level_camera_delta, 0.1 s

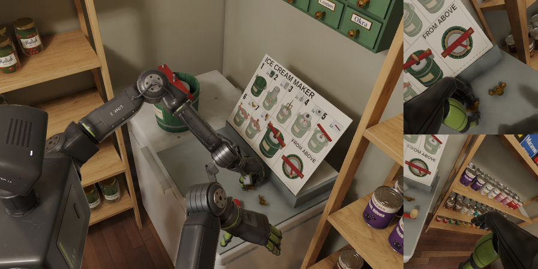R 110 765 437, 0 100 0, 100 0 7, 96, tips 15 -12 123, 21 106 124, 4 106 125, -13 107 122, -28 104 102. L 166 969 769, 0 100 1, -88 1 -48, 31, tips 15 -24 125, 21 -70 126, 4 -70 125, -13 -70 122, -28 -73 109. Base. Camera 1852, 0 69 73, 100 0 0

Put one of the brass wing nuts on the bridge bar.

R500500500500500500500 L500501500500500500488t500492500i500505500m500505500r500505500l500505500 B500500500
